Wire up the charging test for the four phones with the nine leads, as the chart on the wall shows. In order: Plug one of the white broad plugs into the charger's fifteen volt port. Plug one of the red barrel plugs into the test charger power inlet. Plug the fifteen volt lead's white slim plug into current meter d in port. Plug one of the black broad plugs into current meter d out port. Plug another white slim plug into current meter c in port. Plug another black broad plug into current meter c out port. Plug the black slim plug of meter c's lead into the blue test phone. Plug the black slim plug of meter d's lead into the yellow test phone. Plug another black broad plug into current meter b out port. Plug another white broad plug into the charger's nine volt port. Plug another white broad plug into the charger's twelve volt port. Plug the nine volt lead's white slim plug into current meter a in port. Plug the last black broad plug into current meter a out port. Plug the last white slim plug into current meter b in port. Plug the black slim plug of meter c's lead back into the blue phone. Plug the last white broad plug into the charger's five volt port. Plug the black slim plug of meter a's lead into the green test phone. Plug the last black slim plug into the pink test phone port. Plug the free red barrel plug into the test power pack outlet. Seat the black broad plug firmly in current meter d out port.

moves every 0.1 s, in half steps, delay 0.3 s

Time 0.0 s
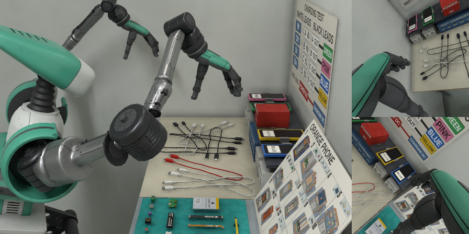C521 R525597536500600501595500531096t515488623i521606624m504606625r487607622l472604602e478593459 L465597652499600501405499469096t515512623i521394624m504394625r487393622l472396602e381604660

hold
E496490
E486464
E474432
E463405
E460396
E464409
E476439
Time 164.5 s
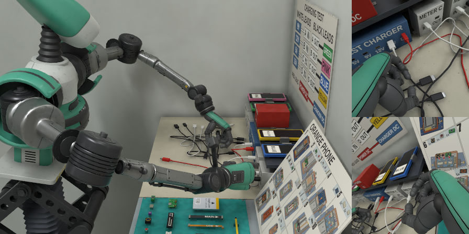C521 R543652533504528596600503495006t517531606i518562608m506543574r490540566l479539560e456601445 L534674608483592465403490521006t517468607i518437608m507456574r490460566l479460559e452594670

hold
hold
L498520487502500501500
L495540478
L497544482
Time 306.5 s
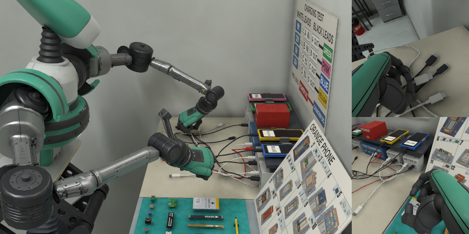C521 R511647520489576564598499518006t517531606i518562608m506543574r490540566l479539560e427614430 L511674653507593537600493498000t517460607i519445608m507455563r490457556l478458551e463600662

R563528586519510493500 L547492461506566500500e524476475
R564528589519510493500 L547500461504566498500
R564526589518510492500 L547500461503568497500
R562526585518510492500 L548500462503568497500
R557526578518508492500 L547500464503566497500
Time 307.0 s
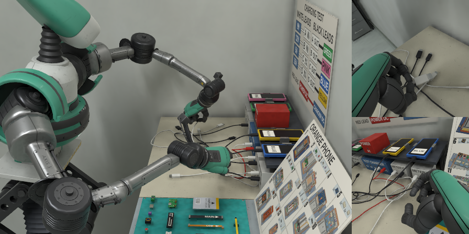C521 R527653540496565576599493511006t517531606i518562608m506543574r490540566l479539560e442628444 L521665645524592532588493454000t517460607i519445608m507455563r490457556l478458551e467591658

R546522563514506493500 L547502464503566497500
R533514544510506495500i499500500 L550504463501568496500
R520506523 L560516464501566496500
Ri499502501 L568528466501560496500
L562534474500544497500
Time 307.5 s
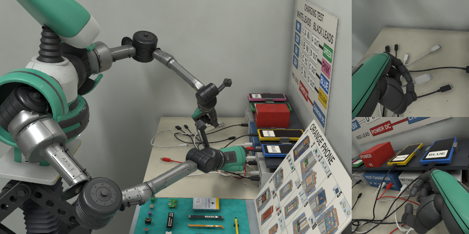C521 R542660562505553585599486503006t517531606i518561607m506543574r490540566l479539560e453638464 L534665634540590514544493411000t517460607i519445608m507455563r490457556l478458551e469590656

L546530484498528499500
L525518492
hold
L500500503500500497500
Ri500500499
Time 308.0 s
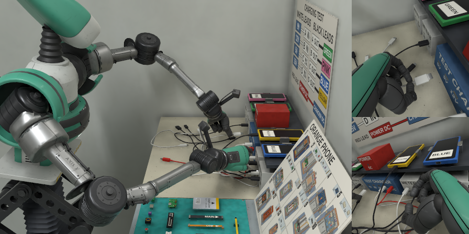C521 R545661565507551586599485501006t517531606i518563608m506543574r490540566l479539560e454640467 L550672626544590494499493400000t517460607i519445608m507455563r490457556l478458551e471592653

hold
hold
L505500497493500502500
L514500493487500502500
L516500493490500502500
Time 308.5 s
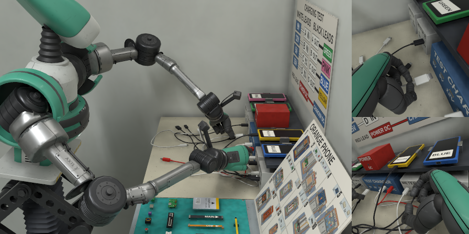C521 R545660565507551586599485501006t517531606i518563608m506543574r490540566l479539560e454640467 L551673626545589493497493400000t517460607i519445608m507455563r490457556l478458551e471592653

L515498495494500500500
L513498498497500500500
L508498499
L506500500
L506500500
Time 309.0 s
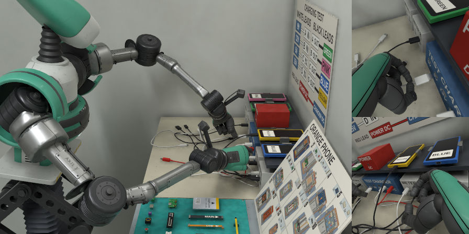C521 R545660565507551586599485501006t517531606i518563607m506543574r490540566l479539560e454640467 L554673624544589487497487401000t517460607i519445608m507455563r490457556l478458551e472592652

L506500500
L506498500
L506498500
L508498499
hold
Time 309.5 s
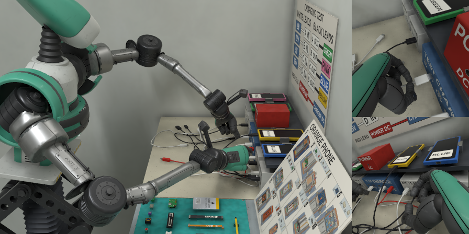C521 R545660565507551586599485501006t517531606i518563607m506543574r490540566l479539560e454640467 L556673624543589487498486401000t517460607i519445608m507455563r490457556l478458551e473593651

L506498500
hold
hold
L504494501492500501500
L506492502486500501500
L509492502489502501500i505520485
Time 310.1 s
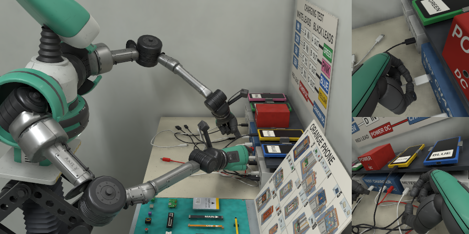C521 R545660565507551586599485501006t517531606i518563607m506543574r490540566l479539560e454640467 L556673624543589487498486401000t517459606i519445609m507455563r490457556l478458551e473593651

L511496499
L514498499498500499500
L517500499
L520498498
L520498498
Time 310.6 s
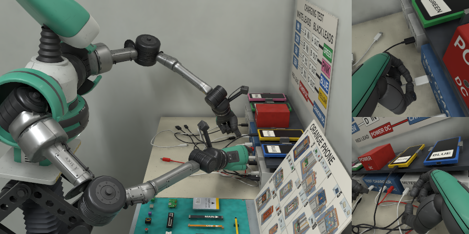C521 R544660565507551586599485501006t517531606i518563607m506543574r490540566l479539560e454640467 L557672624542588480497479402000t516459606i519445609m507455563r490457556l478458551e471593653

L517498496
L510498498
L501496498
L496498499
L493500499
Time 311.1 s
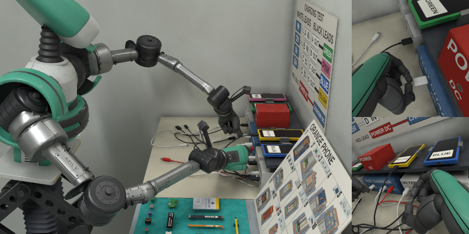C521 R544660565507551586599485501006t517531606i518563607m506543574r490540566l479539560e454640467 L559672624542588480498479402000t514459606i518444609m507455563r490457556l478458551e472593651

hold
hold
R485472487500500494500 Lt506480486
R475446474499498486500 Lt504486491i503514489m500501502r500501502l500501501
R481446458499494465500 Lt503499498i501503495m500501506r500502505l501502505
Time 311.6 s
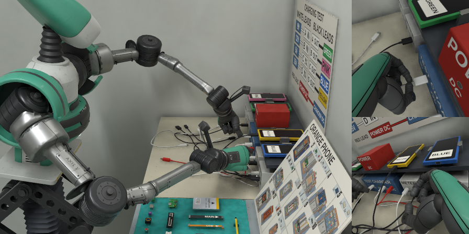C521 R545661565507551586599485501006t517531606i518563607m506543574r490540566l479539560e454640467 L558672624543588480497479402000t515459606i518445609m507455563r490457556l478458551e472593652

R494464448497488445500 L494494500t502508500i500494498m500501510r500504507l501503506
R508480444499490436500 L479476503t501510501i499492499m499500509r500502507l501502507
R517486441501492438500 L460456510500496500500t500510501m500501504
R512492449502494449500 L445460537502482501500t500504500m500500502r500499503l500500502
R506492466501494462500 L438474566505466504500m500500501r500500502l500500501
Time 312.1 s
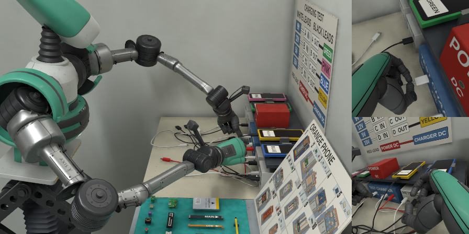C521 R542651557515550585592462506006t517531606i518563607m506543574r490540566l479539560e451635457 L557672624543588480497479402000t518460606i519445606m507456569r490459560l479460555e472593653

R503498484501496480500 L450488592506452505500t500499500i500501500
L467494606508442506500i500501500
L476498614508436509500e500498500
L478504612507438511500
L481528599505444510500
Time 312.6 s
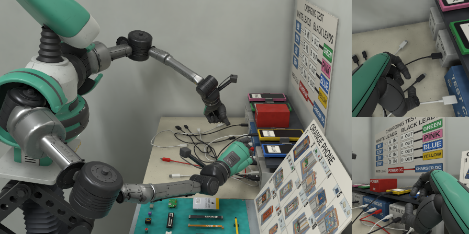C521 R545648546529540587569428510006t517531606i518563607m506543574r490540566l479539560e455622451 L545664637544589492519482404007t518469606i518437608m506457574r490460566l479461559e463590662

L482554582505452507500
L487560558505466504500
L493550536502480501500
L497528516
L499508504500498500500
